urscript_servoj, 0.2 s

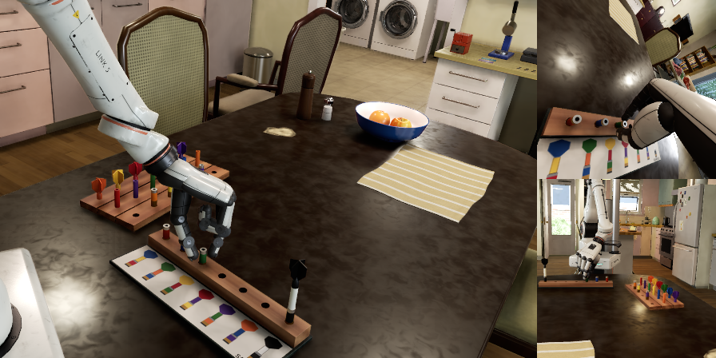R joints -32 10 137 -84 41 90, 489 125 66, -3 -25 -97, 98 -17 1, 8, tips 21 44 177, 22 83 179, 9 64 90, -15 60 80, -32 59 73. Torso joints 460. Camera 102 -638 659, 50 74 -45, 85 -51 11
servoj([-0.5652, 0.1687, 2.3853, -1.4746, 0.7243, 1.5733])
rq_move(239)
set_thumb([0.021, 0.044, 0.177])
set_index([0.022, 0.083, 0.179])
set_middle([0.009, 0.064, 0.090])
set_ring([-0.015, 0.060, 0.080])
set_little([-0.032, 0.059, 0.073])
set_torso([0.460])

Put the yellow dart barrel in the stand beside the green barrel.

servoj([-0.5641, 0.1280, 2.3827, -1.4232, 0.7387, 1.4995])
rq_move(204)
set_thumb([0.021, 0.031, 0.177])
set_index([0.021, 0.099, 0.179])
set_middle([0.009, 0.063, 0.097])
set_ring([-0.015, 0.059, 0.085])
set_little([-0.031, 0.057, 0.078])
